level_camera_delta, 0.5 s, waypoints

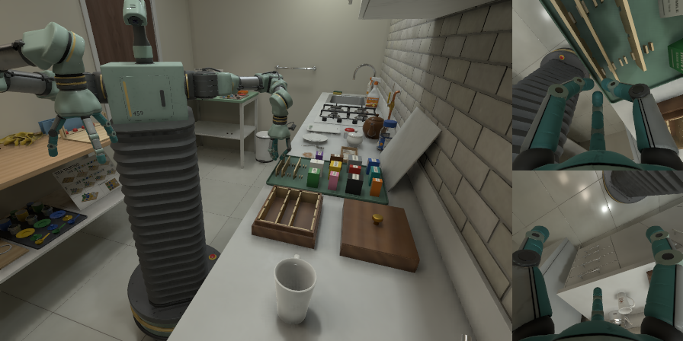R -422 250 624, -1 100 0, 96 1 27, 142, tips 0 -82 146, 71 41 146, -71 41 146. L 100 445 1049, -1 100 0, 95 1 -32, 14, tips 0 15 147, 13 -7 146, -13 -7 147. Base. Camera 533, 1 44 90, 100 -1 0

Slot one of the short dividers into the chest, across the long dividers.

R500500500500500500499t500500500i500500500m500500500 L501543502500500500501t500500500i500500500m500500500 B500500500
